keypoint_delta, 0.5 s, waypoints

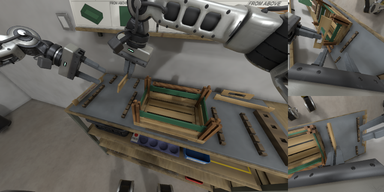R -61 200 321, -30 95 11, -91 -31 27, 5. L -181 213 333, 79 61 8, -61 79 -7, 53. Base. Camera 425, 0 70 71, 100 0 0

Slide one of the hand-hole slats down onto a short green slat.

R518503506566504484573519482 L496505491467511541463530574 B500500500
